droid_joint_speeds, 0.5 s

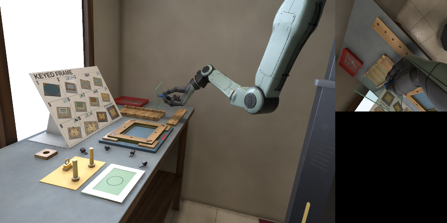R joints 4 9 97 37 -74 121, 692 118 122, 63 78 -9, 2 -14 -99, 2, tips 19 45 149, 31 65 150, 8 67 150, -14 52 68. Torso joints 703. Base. Camera -340 678 374, 84 -47 -28, -47 -88 7

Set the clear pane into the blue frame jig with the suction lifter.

[-0.03, -0.02, 0.12, -0.05, -0.11, -0.61, 1.00, 0.003, 0.000, -0.001, 0.000, 0.000, 0.000, 0.000, 0.000, 0.000, 0.000, 0.000, 0.000, 0.000, 0.000, 0.000, 0.000]
